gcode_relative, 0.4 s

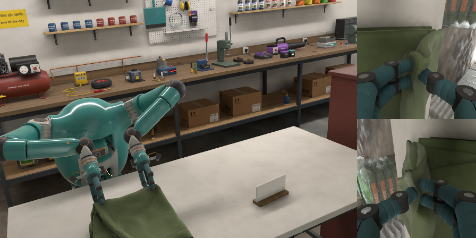R 624 -89 142, 76 0 -65, -65 0 -76, 0, tips 0 -6 142, 12 11 145, -12 10 145. L 622 103 136, 75 0 -66, 66 1 75, 3, tips 0 9 144, 12 -11 145, -12 -11 145. Base. Camera 1666 -223 781, -86 38 -33, 43 90 -8

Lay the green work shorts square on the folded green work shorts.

T1 G91 G1 X-17.9 Y-0.3 Z-18.8 A-0.2 B-1.2 C0.0 S0.0
T2 G91 G1 X-18.9 Y-1.0 Z-19.0 A0.2 B-1.3 C0.0 S0.0
